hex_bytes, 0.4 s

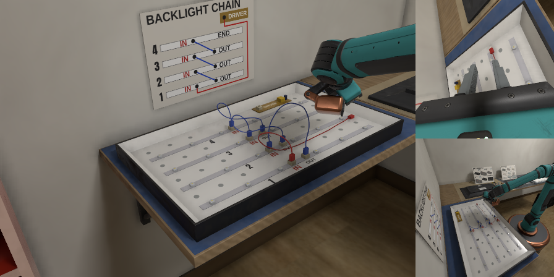R 362 420 971, 41 64 65, 39 52 -76, 31. Camera 554, -3 48 88, 100 7 0

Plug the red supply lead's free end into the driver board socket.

86F7A8A0567F8CC4E0B87
